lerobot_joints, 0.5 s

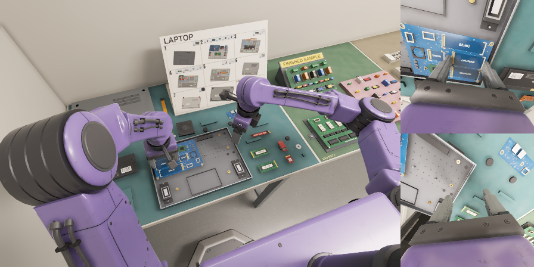R joints 78 39 103 107 -56 -121 -115, 469 -111 72, 0 0 -100, 68 -73 0, 72. L joints 141 8 17 111 -18 -42 44, 467 171 30, 0 0 -100, -1 100 0, 71. Torso joints 722. Base. Camera 123 174 712, 50 -19 -84, -33 -95 2
{"right_j1.pos": 77.8, "right_j2.pos": 38.7, "right_j3.pos": 102.9, "right_j4.pos": 107.1, "right_j5.pos": -56.4, "right_j6.pos": -120.7, "right_j7.pos": -114.8, "right_grip.pos": 77, "left_j1.pos": 141.2, "left_j2.pos": 7.9, "left_j3.pos": 17.0, "left_j4.pos": 110.5, "left_j5.pos": -17.5, "left_j6.pos": -42.3, "left_j7.pos": 43.9, "left_grip.pos": 76, "t1.pos": 721.6, "forward.pos": 0.0, "left.pos": 0.0, "turn_left.pos": 0.0}

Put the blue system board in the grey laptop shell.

{"right_j1.pos": 77.8, "right_j2.pos": 38.6, "right_j3.pos": 102.9, "right_j4.pos": 106.9, "right_j5.pos": -56.4, "right_j6.pos": -120.7, "right_j7.pos": -114.8, "right_grip.pos": 77, "left_j1.pos": 140.0, "left_j2.pos": 7.6, "left_j3.pos": 16.7, "left_j4.pos": 110.2, "left_j5.pos": -18.0, "left_j6.pos": -41.2, "left_j7.pos": 43.5, "left_grip.pos": 70, "t1.pos": 721.6, "forward.pos": 0.0, "left.pos": 0.0, "turn_left.pos": 0.0}
